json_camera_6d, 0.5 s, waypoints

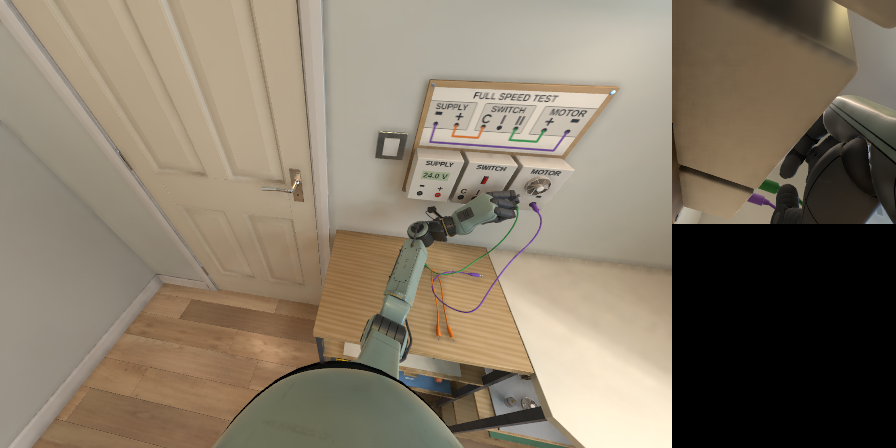R 512 -44 649, 100 3 7, 7 -57 -82, 0, tips 18 43 128, 25 69 131, 8 54 76, -14 52 67. Base. Camera 704, 0 -71 -70
{"arm": {"position": [0.512, -0.044, 0.649], "rotation": [-0.012, -0.820, 0.572, 0.075, -0.572, -0.817], "gripper": 0.000, "thumb": [0.018, 0.043, 0.128], "index": [0.025, 0.069, 0.131], "middle": [0.008, 0.054, 0.076], "ring": [-0.014, 0.052, 0.067]}, "base": [0.000, 0.000, 0.000]}

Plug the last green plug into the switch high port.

{"arm": {"position": [0.463, -0.009, 0.610], "rotation": [-0.010, -0.820, 0.572, 0.072, -0.571, -0.818], "gripper": 0.005, "thumb": [0.021, 0.039, 0.128], "index": [0.023, 0.073, 0.131], "middle": [0.008, 0.053, 0.085], "ring": [-0.014, 0.048, 0.079]}, "base": [0.000, 0.000, -0.001]}
